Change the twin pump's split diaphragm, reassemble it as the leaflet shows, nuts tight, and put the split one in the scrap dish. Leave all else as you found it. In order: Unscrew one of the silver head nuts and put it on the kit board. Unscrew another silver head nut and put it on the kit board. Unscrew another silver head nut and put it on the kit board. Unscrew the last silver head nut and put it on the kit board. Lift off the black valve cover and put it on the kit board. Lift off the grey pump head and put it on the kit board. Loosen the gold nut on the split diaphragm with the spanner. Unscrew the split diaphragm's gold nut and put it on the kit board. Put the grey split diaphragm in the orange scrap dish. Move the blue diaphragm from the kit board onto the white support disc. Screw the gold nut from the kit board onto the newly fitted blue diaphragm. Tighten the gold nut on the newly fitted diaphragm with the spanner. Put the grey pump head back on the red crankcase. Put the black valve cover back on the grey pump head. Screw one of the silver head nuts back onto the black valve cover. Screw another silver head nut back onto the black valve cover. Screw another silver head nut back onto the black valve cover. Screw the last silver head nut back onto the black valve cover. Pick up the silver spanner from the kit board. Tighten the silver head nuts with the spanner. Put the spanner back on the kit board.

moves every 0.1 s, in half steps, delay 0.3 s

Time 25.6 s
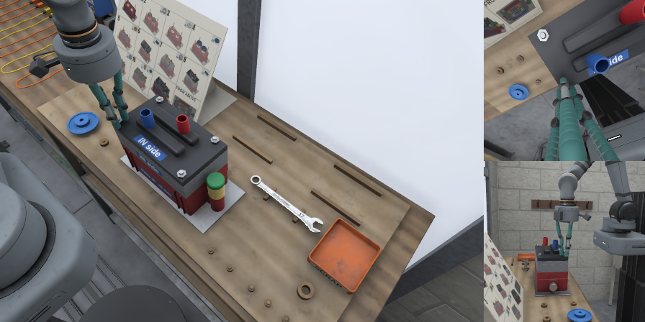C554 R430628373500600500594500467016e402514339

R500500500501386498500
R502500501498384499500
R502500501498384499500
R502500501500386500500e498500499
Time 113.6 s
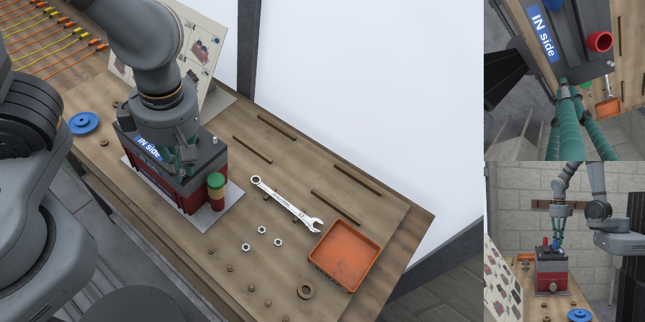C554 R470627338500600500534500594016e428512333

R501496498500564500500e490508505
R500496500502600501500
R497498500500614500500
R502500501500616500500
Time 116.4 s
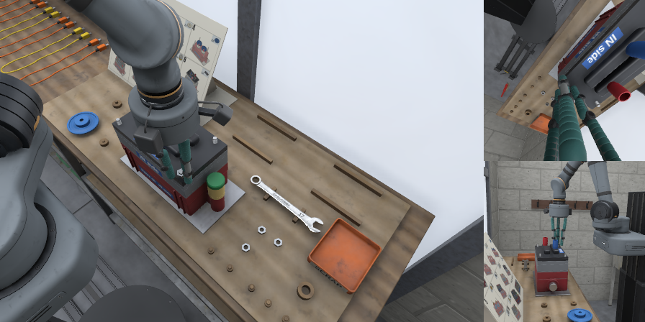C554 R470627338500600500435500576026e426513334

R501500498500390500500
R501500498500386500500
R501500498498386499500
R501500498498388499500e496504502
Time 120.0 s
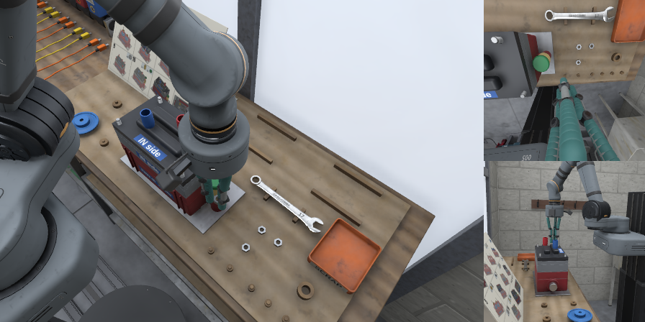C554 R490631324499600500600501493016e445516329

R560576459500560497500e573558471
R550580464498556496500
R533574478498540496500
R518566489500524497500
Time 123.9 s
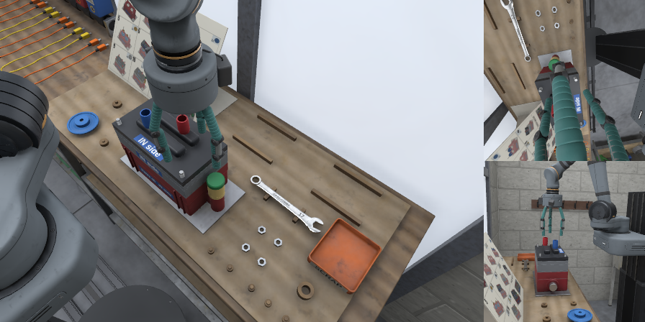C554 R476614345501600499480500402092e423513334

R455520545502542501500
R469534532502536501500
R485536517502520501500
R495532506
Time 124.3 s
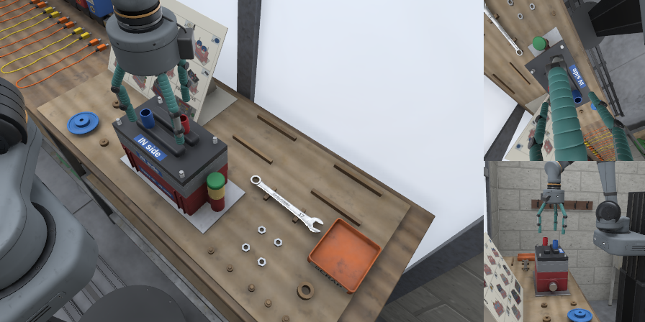C554 R461610358501600499447500415116e413512335

R500518500
hold
hold
hold
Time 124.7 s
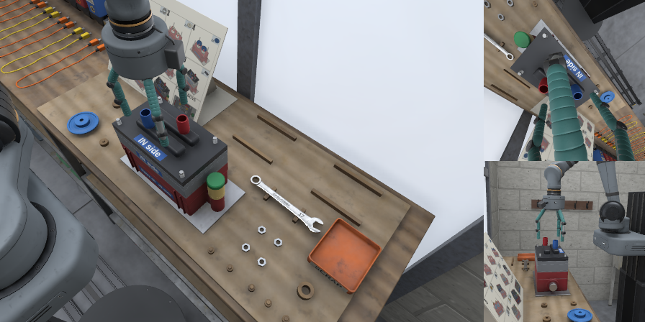C554 R457618363500600499434499425120e414513338

hold
hold
hold
R499514502
R499530502
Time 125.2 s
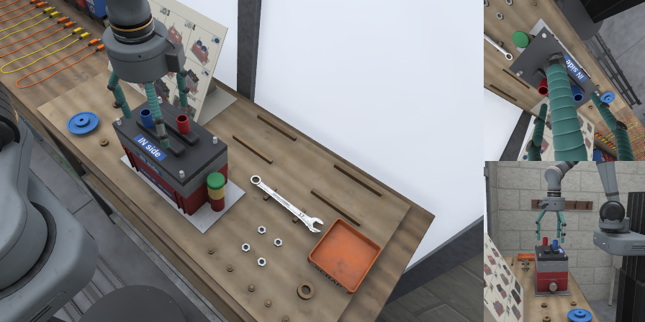C554 R457618363500600500434500425120e414513338

R499538502
R499538502
R500532500
R498524499
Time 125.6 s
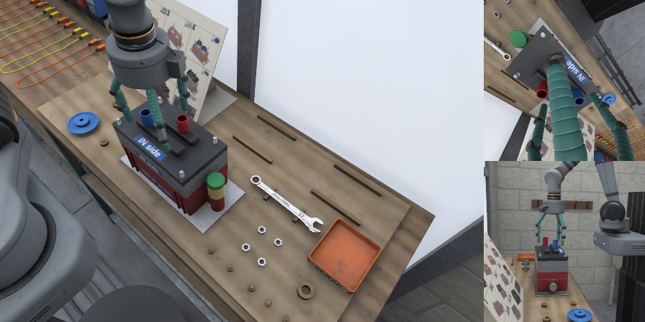C554 R457623363500600499434499425120e415513339

R500514500
hold
hold
R498500499500500500460
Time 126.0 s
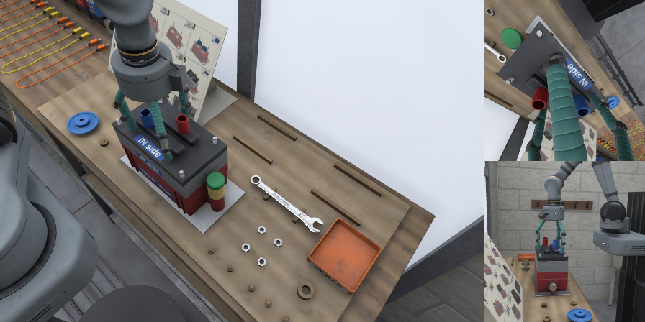C554 R457629363500600499434499425120e419515341

R498500499500500500460
R500500500500500500460
R500500500500500500460
R500500500500500500460
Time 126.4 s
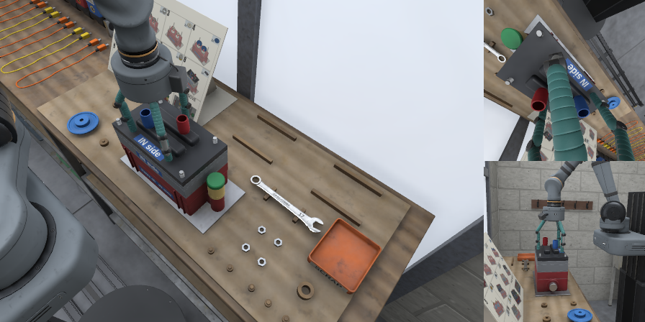C554 R457629363500600500434500425118e420515341

R500500500500500500460
R500500500500500500490
R500500500500500500490
R500500500500500500490
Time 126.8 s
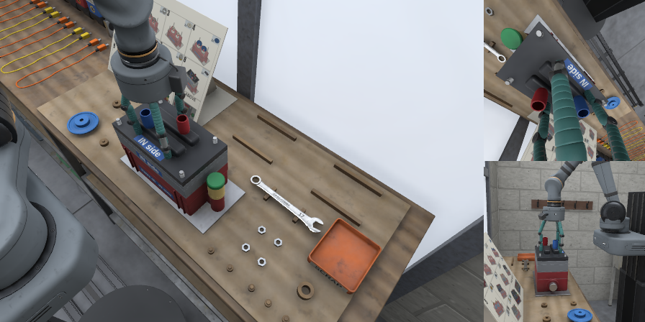C554 R457629363500600500434500425096e419515341

hold
hold
hold
R500484500
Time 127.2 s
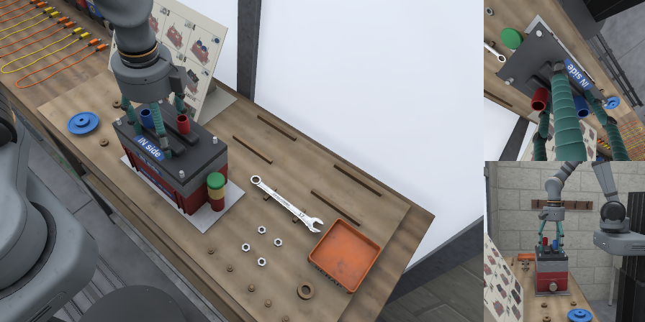C554 R457629363500600500434500425095e419515341

R500468500
R502458501
R502456501
R508450499
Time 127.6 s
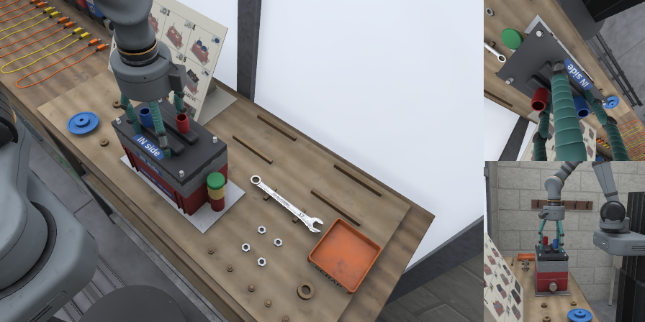C554 R457627363500600499434499425095e419515341

R521450497
R549460495
R576472495
R592484493
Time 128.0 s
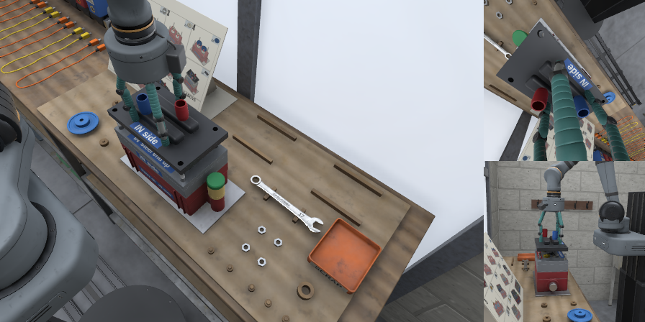C554 R458618363500600499434499425095e415513338

R594492493
R593498491
R593502491e572522513
R596506491
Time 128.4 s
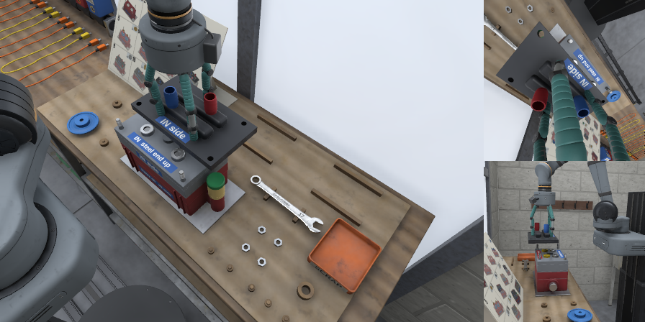C554 R475613362499600499434499425095e424514339

R593508491
R593510491
R593514491
R592518493
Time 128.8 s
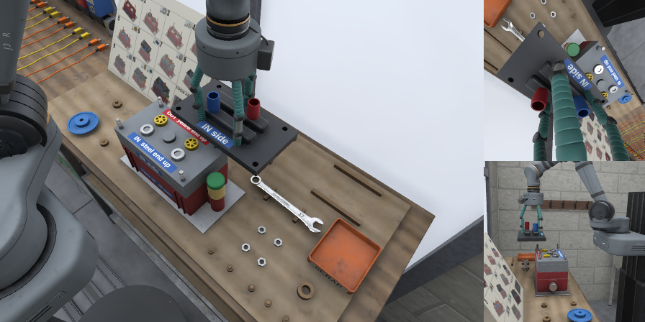C554 R495614360499600499434498425095e442518342

R590522494
R589524493
R589528493
R586532493
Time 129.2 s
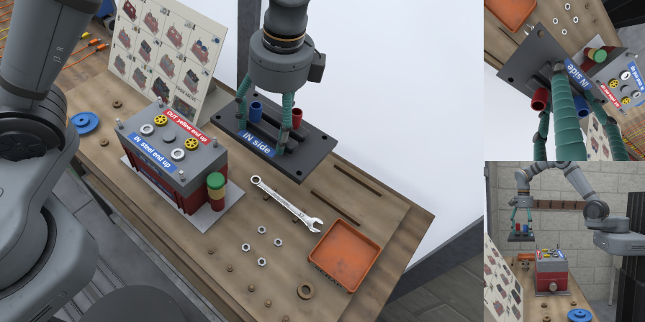C554 R516619358499600499434498425095e460525343

R583536493
R582542495
R579546495
R573554495
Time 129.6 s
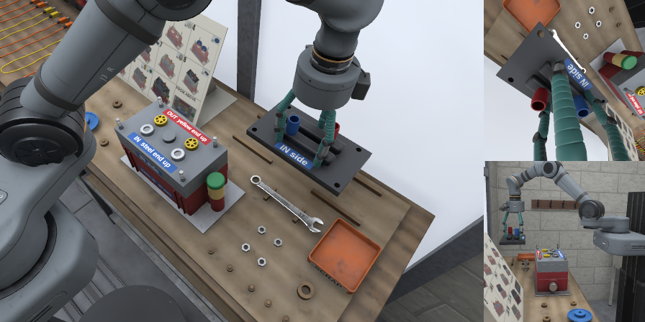C554 R535626356499600499434498425095e479535343

R566560494
R556570496
R544574499
R526570501
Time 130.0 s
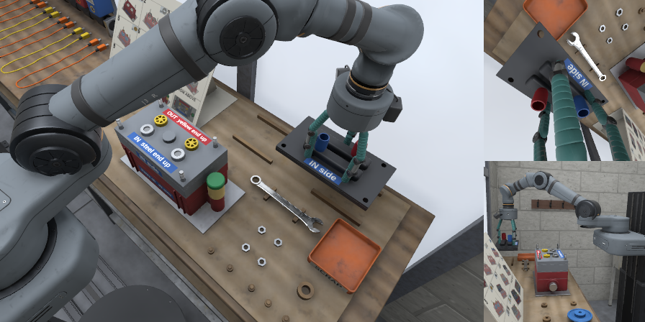C554 R552639354498600499434498425095e495548341

R511562502
R503544503
R500528503
R500518503501502498500
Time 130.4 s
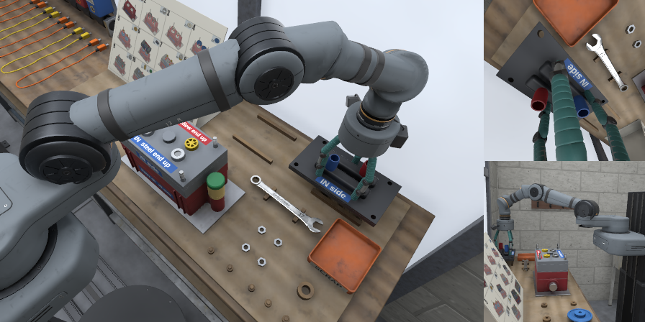C554 R560655353499600499434499425095e505563340

R499516502
hold
hold
R500500500
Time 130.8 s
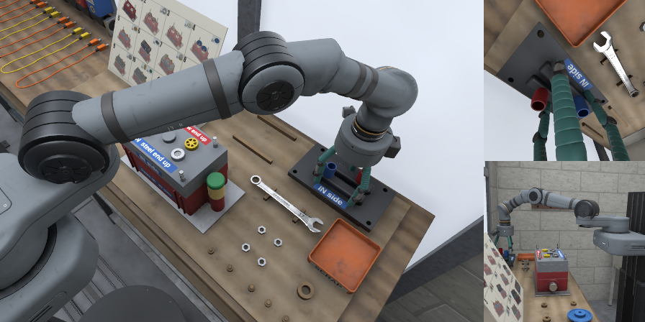C554 R561663354500600500433500426095e507568340

hold
hold
R500502500500498500520
R500498500
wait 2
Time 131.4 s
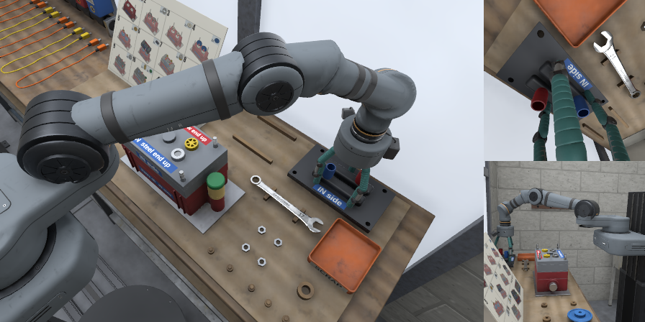C554 R560663354500600500433500426095e507569340

hold
hold
hold
hold
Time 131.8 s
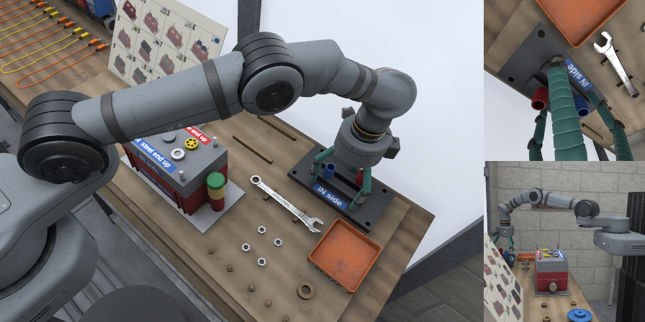C554 R560663354500600500434500425115e507569340

R500480500
R500458500
R500434500
R494422500500498500494
R480424501500480500500
R462432504500462500486e461442505
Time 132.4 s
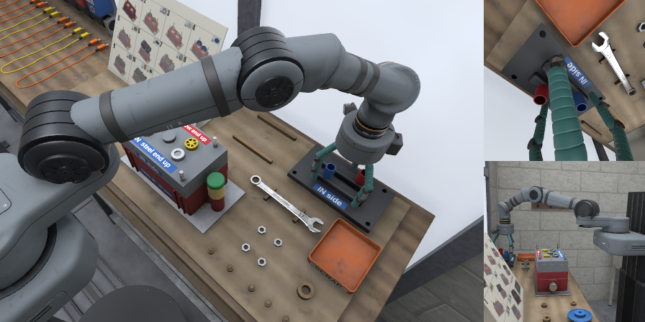C554 R561658354500600500434500425115e506566340

R437440508499448502500
R416446511499440502490
R404452512499440502500
R401458509499444502490
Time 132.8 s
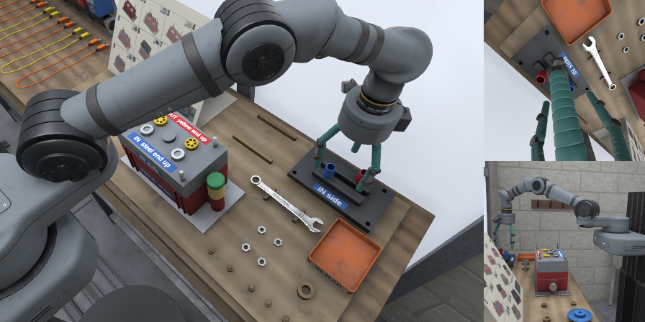C554 R557642354501600501445501416103e500553340

R400464511499446502500
R399468512497448503491
R397472511497450503500
R397474511497450503490
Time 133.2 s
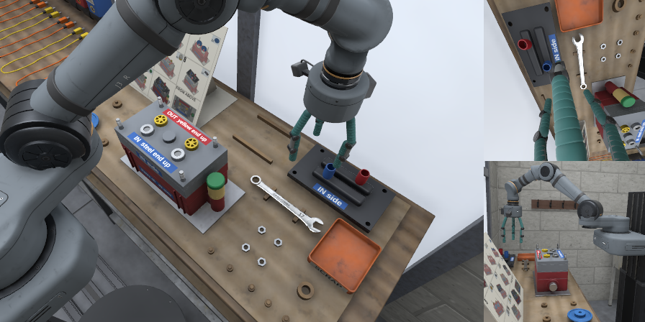C554 R537631356501600501486501401089e482536342

R396476512499450502500
R394478511499450502490
R394480511497450503500
R396482512497450503490
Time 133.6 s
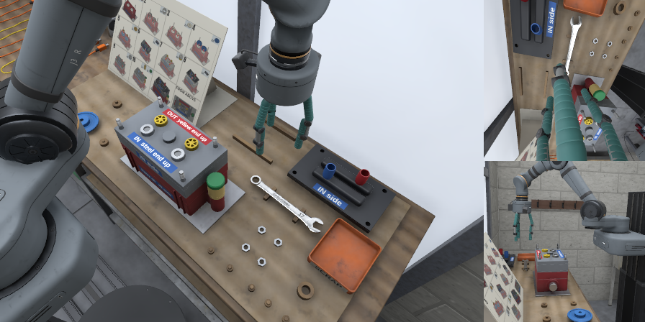C554 R515624359501600500525500403077e463525343

R396484512497448503500
R396488512499446502487
R396492512499440502500
R399498512497438503486
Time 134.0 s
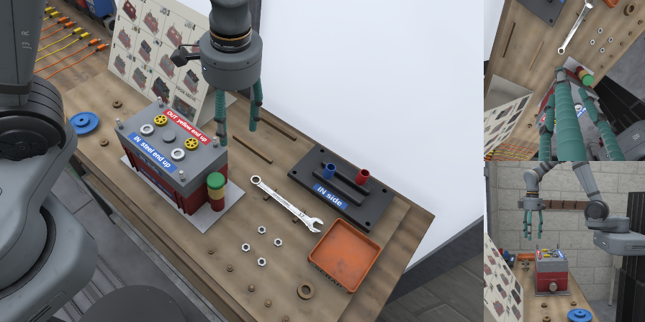C554 R492619362501600500560500420064e443517342

R411508510497436503500
R432516507500442503500
R461522505500466503500
R485522502499488502500
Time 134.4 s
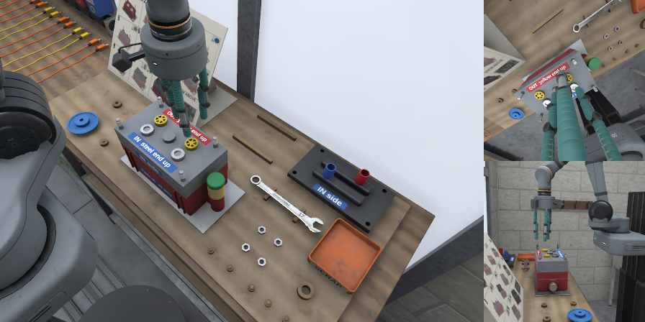C554 R469617364501600500588499453047e425513339

R494516500
hold
R500500500
hold
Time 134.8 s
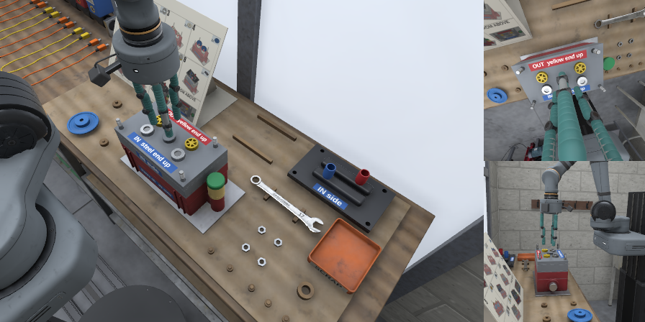C554 R460622366501600500598499480043e421512338

hold
hold
hold
R500514500
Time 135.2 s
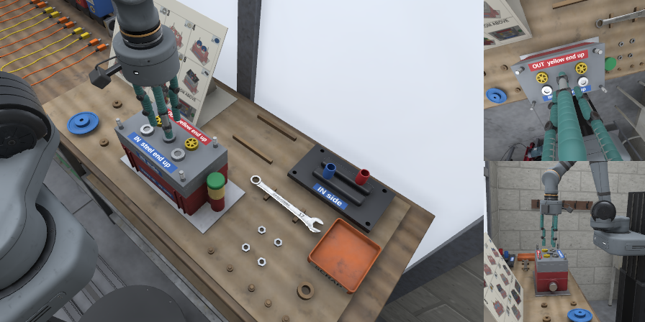C554 R459622366500600500598500480043e421512339

R499528502
R499532502
R500532500502500501500
R498528499
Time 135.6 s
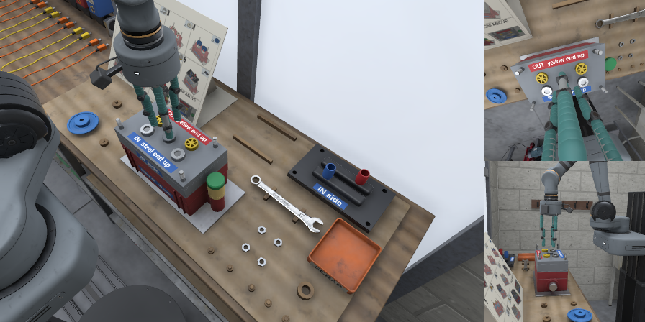C554 R459623366500600500598500480043e422512339

R500522500
R500512500
R500504500
hold
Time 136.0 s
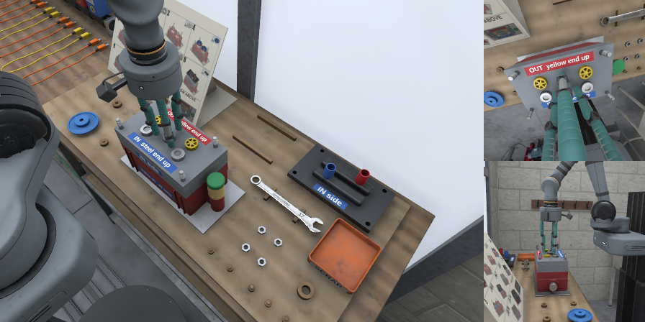C554 R459631366499600500598501480043e426514342

R500500500500500500460
R500500500500500500460
R500500500500500500460
R500500500500500500464
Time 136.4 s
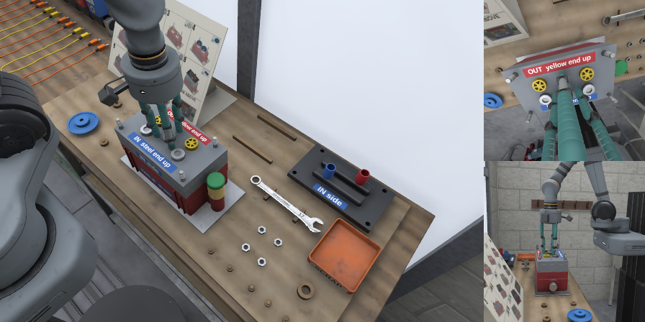C554 R459632366499600500598501480043e427514343

hold
hold
hold
hold
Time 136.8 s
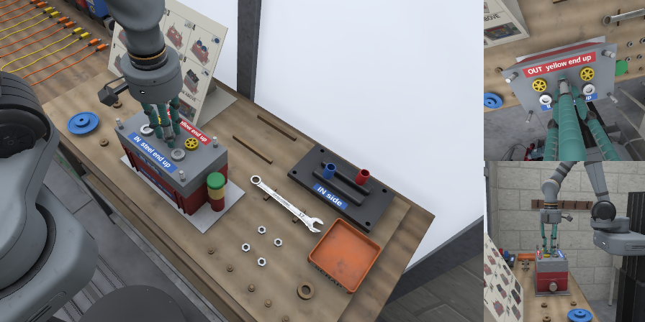C554 R459632366499600500598501480029e427514343

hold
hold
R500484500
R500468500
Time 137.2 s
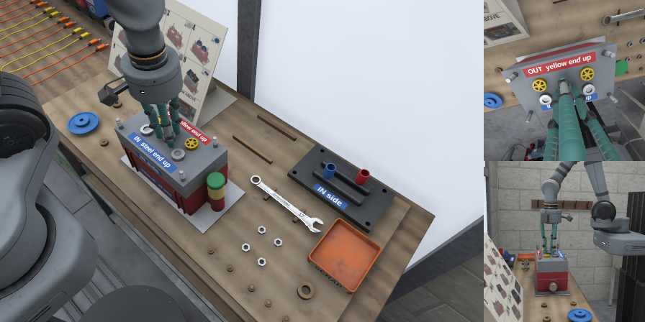C554 R459632366499600500598501480029e427514343

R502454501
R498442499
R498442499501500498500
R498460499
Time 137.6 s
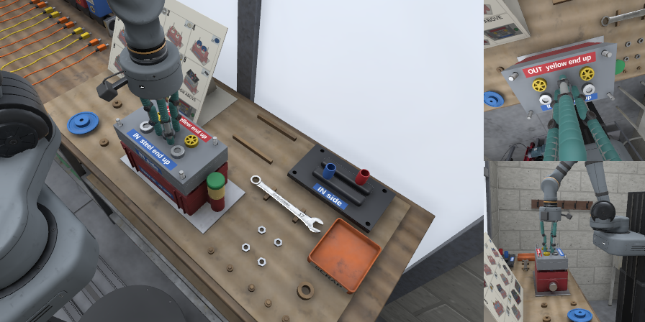C554 R459629366499600499598501480029e426513342

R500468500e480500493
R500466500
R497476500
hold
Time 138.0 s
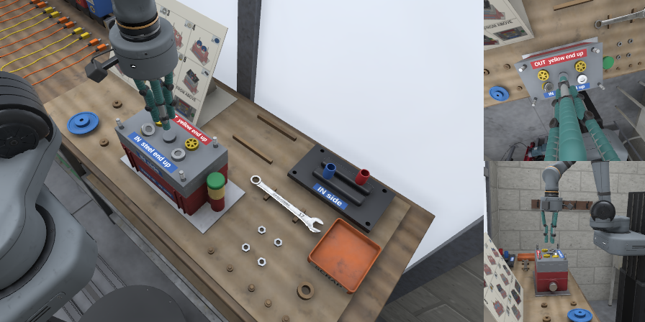C554 R459618366500600500598500480017e419512337

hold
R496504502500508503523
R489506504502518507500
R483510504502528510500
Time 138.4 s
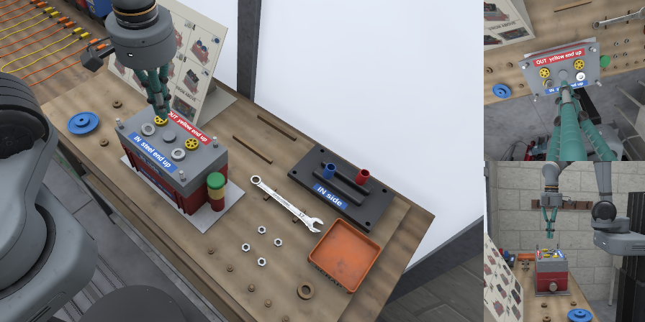C554 R459614366500600500598500480002e417512336

R479514506502536515500
R475516507504542517500
R475516507507546517511
R475516507508544515500
